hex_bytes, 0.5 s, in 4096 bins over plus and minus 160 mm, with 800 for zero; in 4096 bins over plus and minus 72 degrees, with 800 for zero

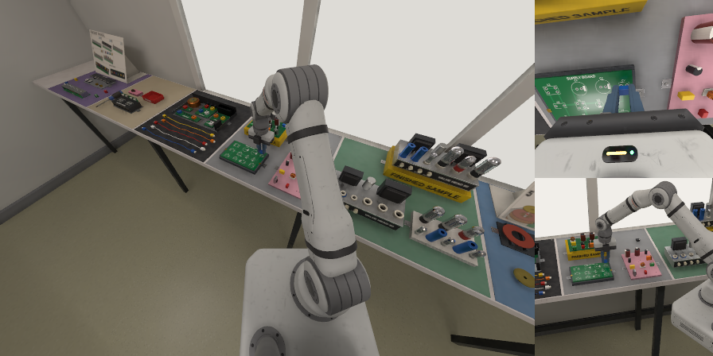R -28 623 641, 0 100 1, 87 0 -49, 16. Base. Head 0 53. Camera 682, 0 80 60, 100 0 0

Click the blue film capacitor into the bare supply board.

7ED8078908007FF7F2FF9800800800800800
